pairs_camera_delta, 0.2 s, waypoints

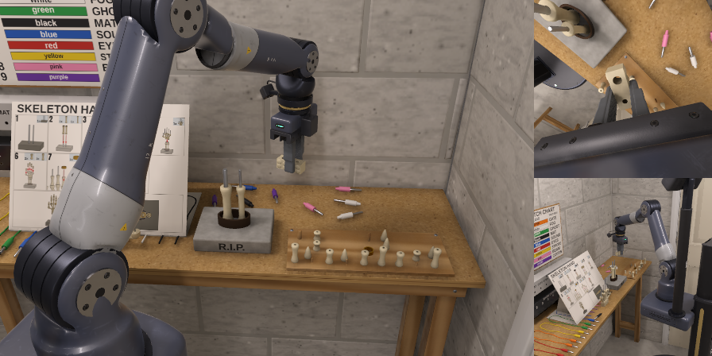R 56 -30 1020, 1 87 50, 54 -42 73, 21. Base. Camera 674, -1 -87 -50

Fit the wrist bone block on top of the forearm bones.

position x=-65 y=-28 z=+5 rotation rx=+0.2 ry=-15.8 rz=-9.2 grip=-21 | base forward=+0 left=-1 turn_left=+0.0
